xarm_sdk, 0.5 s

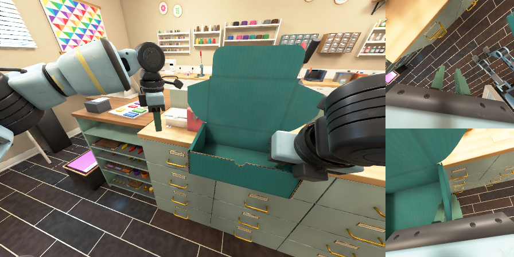R 513 -107 1011, 58 0 -82, 0 -100 0, 9. L 567 265 1022, -1 2 -100, -80 -60 0, 24. Base. Head 18 30. Camera 231 28 1238, 82 27 -50, 31 -95 0
right.set_servo_cartesian([512.6, -107.4, 1010.8, -179.9, -35.2, 0.2])
right.set_gripper_position(69)
left.set_servo_cartesian([567.0, 265.4, 1022.2, -180.0, 1.1, -53.0])
left.set_gripper_position(188)
base.move(0.0, 0.0, 0.0)
head.move(18.1, 30.0)

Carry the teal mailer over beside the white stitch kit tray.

right.set_servo_cartesian([511.6, -107.6, 1011.8, -179.7, -35.3, 0.1])
right.set_gripper_position(0)
left.set_servo_cartesian([565.8, 265.1, 1023.0, -179.9, 1.0, -53.1])
base.move(-0.7, -0.4, 0.1)
